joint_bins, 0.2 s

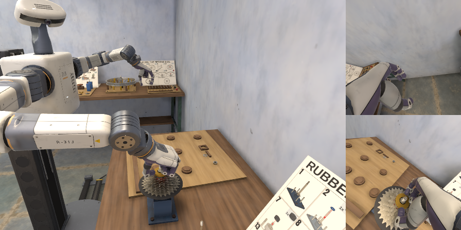R joints 86 84 -92 92 110 -51 -15, 525 -451 138, -7 20 -98, 95 32 0, 21, tips 16 21 106, 17 72 107, 6 44 68, -10 41 60, -21 40 55. L joints 97 79 -83 129 63 -92 77, 466 361 237, 1 -1 -100, -86 -50 -1, 55, tips 15 -12 124, 24 -82 125, 7 -82 125, -10 -40 66, -21 -39 59. Torso joints 681. Base. Camera 513 -963 526, 9 93 -36, 100 -9 0

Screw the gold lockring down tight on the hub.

128 136 128 154 65 138 228 17 128 128 128 128 128 128 128 128 128 128 128 128 128 128 128 128 128 128 128 128 128 128 148 128 128 128 128 128 128 128 128 128 128 128 128 128 128 128 128 128 128 128
